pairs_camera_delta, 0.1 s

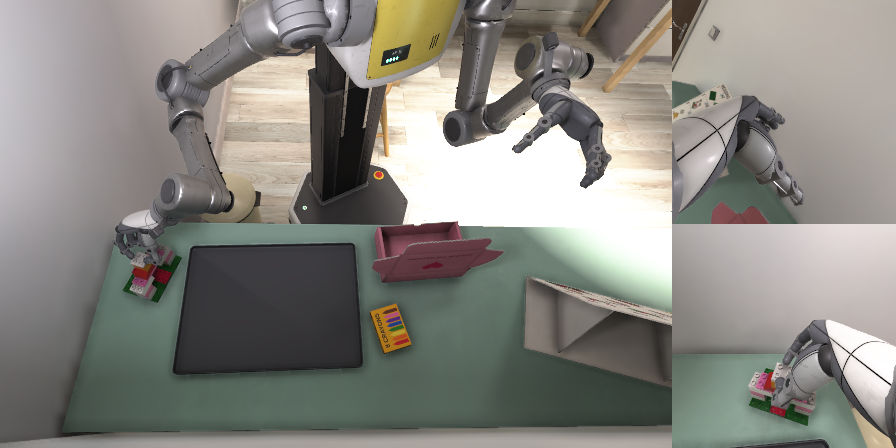R -451 82 858, -20 82 54, -95 -30 10, 13, tips 16 31 122, 18 71 124, 7 49 68, -11 46 60. L 376 -111 639, -55 81 -21, -83 -47 31, 104, tips 9 10 133, 25 -112 135, 6 -113 135, -11 -113 131. Base. Camera 943, 5 -45 -89

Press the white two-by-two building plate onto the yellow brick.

R: position x=-1 y=+4 z=+7 rotation rx=+0.1 ry=+0.1 rz=-0.1 grip=-13 thumb thumb_x=+3 thumb_y=+24 thumb_z=-9 index index_x=+4 index_y=-24 index_z=-13 middle middle_x=+0 middle_y=+0 middle_z=+0 ring ring_x=+0 ring_y=+0 ring_z=+0 | L: position x=+0 y=+0 z=+0 rotation rx=-0.1 ry=+0.0 rz=+0.0 | base forward=+0 left=+0 turn_left=+0.0
